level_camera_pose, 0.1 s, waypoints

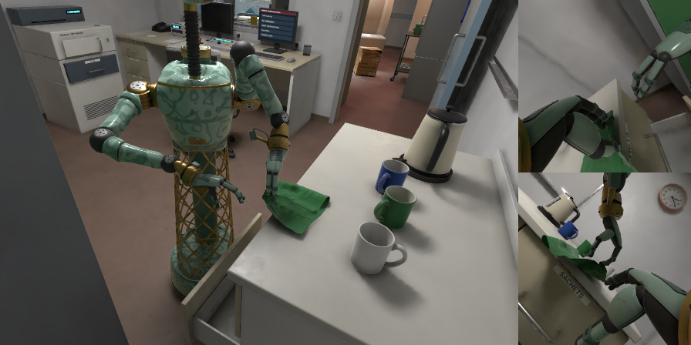R -56 548 657, 54 81 -23, 74 -59 -32, 81, tips 13 -11 103, 18 89 104, 4 89 106. L 62 501 664, 0 99 -14, 5 14 99, 30, tips 13 -18 105, 18 -61 105, 3 -61 105. Camera 1440, 3 56 83, 100 -6 0
R486637414554581477574441468081t500500500i500500500m500500500 L516625416500599486505514599030t500500500i500500500m500500500

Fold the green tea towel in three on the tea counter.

R486637414555580477574441468080 L513633416501597474498526597030t500501500i499500500
